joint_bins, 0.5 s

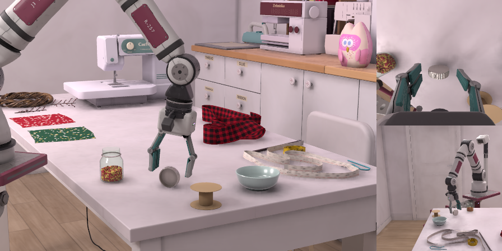R joints 67 38 -9 108 13 43 -85, 446 -447 50, 1 13 -99, 0 -99 -13, 78. Torso joints 351. Camera -965 -936 472, 93 29 -21, 30 -95 0

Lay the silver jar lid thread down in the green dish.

67 154 90 102 79 163 191 167 128
